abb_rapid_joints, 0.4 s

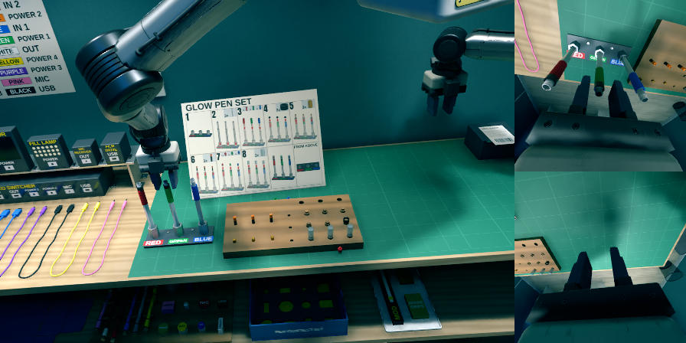R joints -25 32 -19 125 18 -89 55, 210 -261 249, 0 0 -100, -39 -92 0, 32. L joints 30 56 -69 75 65 -54 -7, 414 466 190, 0 0 -100, -46 -89 0, 32. Torso joints 703. Base. Camera -465 608 770, 75 -34 -56, -47 -88 -9
T_ROB_R: MoveAbsJ [-25.4,31.6,-18.6,125.2,18.1,-89.3,54.5], vmax, fine, tool0;
T_ROB_R: g_MoveTo 32.4;
T_ROB_L: MoveAbsJ [30.2,56.3,-68.6,75.0,65.5,-53.6,-7.0], vmax, fine, tool0;
T_ROB_L: g_MoveTo 32.1;
Set_torso [703.2];
Set_base [0.0,0.0,0.0];

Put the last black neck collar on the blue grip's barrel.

T_ROB_L: MoveAbsJ [28.6,61.1,-68.6,92.9,58.3,-58.7,7.7], vmax, fine, tool0;
Set_base [-0.1,-0.1,0.0];
